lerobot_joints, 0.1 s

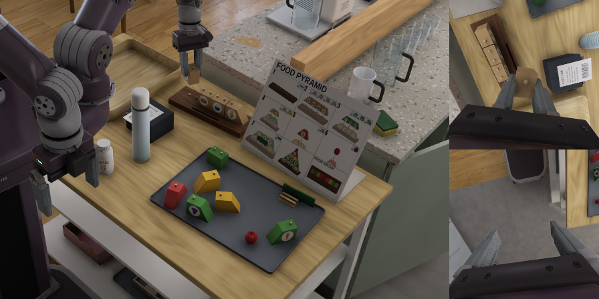R joints -22 -4 21 110 0 54 22, 341 -71 432, 0 0 -100, 0 100 0, 94. L joints 105 53 21 68 11 45 43, -32 637 179, 16 -8 -98, -39 -92 1, 33. Torso joints 771. Base. Camera 1055 -531 1284, -47 59 -66, 74 67 7
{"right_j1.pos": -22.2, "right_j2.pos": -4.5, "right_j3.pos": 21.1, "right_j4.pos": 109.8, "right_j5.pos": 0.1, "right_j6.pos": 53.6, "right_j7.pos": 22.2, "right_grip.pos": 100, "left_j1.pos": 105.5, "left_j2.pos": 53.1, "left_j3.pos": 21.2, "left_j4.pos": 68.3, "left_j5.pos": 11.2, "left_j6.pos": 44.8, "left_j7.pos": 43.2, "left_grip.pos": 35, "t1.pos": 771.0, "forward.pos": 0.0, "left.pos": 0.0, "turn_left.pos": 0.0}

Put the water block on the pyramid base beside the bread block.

{"right_j1.pos": -22.3, "right_j2.pos": -4.4, "right_j3.pos": 21.1, "right_j4.pos": 109.8, "right_j5.pos": 0.0, "right_j6.pos": 53.6, "right_j7.pos": 22.3, "right_grip.pos": 100, "left_j1.pos": 108.2, "left_j2.pos": 61.4, "left_j3.pos": 17.2, "left_j4.pos": 59.7, "left_j5.pos": 12.4, "left_j6.pos": 46.7, "left_j7.pos": 55.5, "left_grip.pos": 28, "t1.pos": 770.9, "forward.pos": 0.0, "left.pos": 0.0, "turn_left.pos": 0.0}
